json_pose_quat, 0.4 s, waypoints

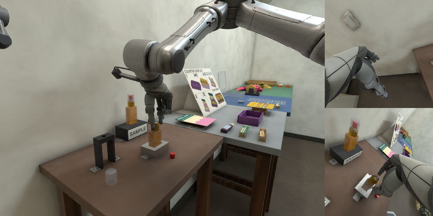R 574 -340 106, 0 0 -100, -24 -97 0, 25, tips 14 22 134, 16 79 135, 7 47 79, -11 43 71. L 691 53 318, 0 0 -100, -100 0 0, 104, tips 9 10 133, 25 -112 135, 6 -113 135, -11 -113 131. Camera 446 204 292, 19 -95 -24, -98 -20 1
{"right": {"position": [0.574, -0.340, 0.106], "rotation": [0.001, -0.993, 0.121, -0.001], "gripper": 0.025, "thumb": [0.014, 0.022, 0.134], "index": [0.016, 0.079, 0.135], "middle": [0.007, 0.047, 0.079], "ring": [-0.011, 0.043, 0.071]}, "left": {"position": [0.691, 0.053, 0.318], "rotation": [0.000, 0.708, -0.707, -0.002], "gripper": 0.104, "thumb": [0.009, 0.010, 0.133], "index": [0.025, -0.112, 0.135], "middle": [0.006, -0.113, 0.135], "ring": [-0.011, -0.113, 0.131]}}

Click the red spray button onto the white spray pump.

{"right": {"position": [0.526, -0.318, 0.076], "rotation": [0.000, -0.997, -0.078, -0.001], "middle": [0.007, 0.047, 0.080], "ring": [-0.011, 0.044, 0.071]}, "left": {"position": [0.690, 0.054, 0.319], "rotation": [0.000, 0.708, -0.707, -0.001]}}
